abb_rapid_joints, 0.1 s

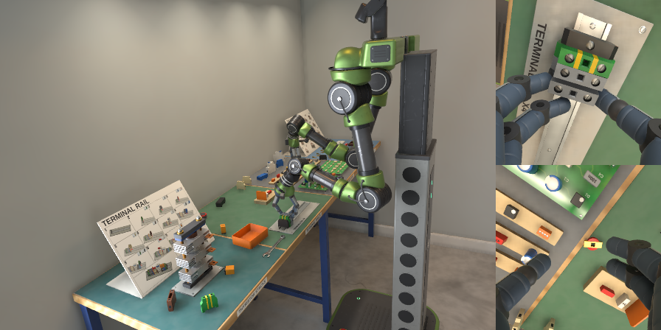R joints -8 9 117 -33 -100 -136, 515 -221 159, 0 0 -100, -64 77 1, 52, tips 0 -35 146, 12 34 147, -12 34 147. L joints -14 -20 127 -19 -72 -153, 385 180 53, -1 2 -100, 97 23 -1, 28, tips 0 22 144, 12 -32 146, -12 -14 144. Torso joints 657. Base. Camera -297 1515 779, 52 -80 -31, -85 -51 -10
T_ROB_R: MoveAbsJ [-7.9,8.7,116.9,-33.4,-100.0,-135.6], vmax, fine, tool0;
T_ROB_R: g_MoveTo 52.0;
T_ROB_R: Set_thumb [0.0,-35.1,145.7];
T_ROB_R: Set_index [11.5,33.9,146.8];
T_ROB_R: Set_middle [-11.5,33.9,146.8];
T_ROB_L: MoveAbsJ [-14.0,-19.9,126.6,-18.5,-71.7,-153.0], vmax, fine, tool0;
T_ROB_L: g_MoveTo 27.7;
T_ROB_L: Set_thumb [0.0,21.9,143.8];
T_ROB_L: Set_index [11.5,-31.8,145.9];
T_ROB_L: Set_middle [-11.5,-14.0,143.9];
Set_torso [657.2];
Set_base [0.0,0.0,0.0];

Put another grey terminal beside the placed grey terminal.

T_ROB_R: MoveAbsJ [-7.9,8.9,116.9,-33.5,-100.3,-135.7], vmax, fine, tool0;
T_ROB_R: g_MoveTo 52.1;
T_ROB_R: Set_thumb [0.0,-35.4,145.7];
T_ROB_R: Set_index [11.5,34.1,147.2];
T_ROB_R: Set_middle [-11.5,34.1,147.2];
T_ROB_L: MoveAbsJ [-13.9,-20.6,125.3,-18.7,-69.7,-152.4], vmax, fine, tool0;
T_ROB_L: g_MoveTo 14.2;
T_ROB_L: Set_thumb [0.0,18.9,143.8];
T_ROB_L: Set_index [11.5,-19.8,145.9];
T_ROB_L: Set_middle [-11.5,-20.0,145.9];
Set_torso [656.0];
Set_base [-0.1,0.0,0.0];
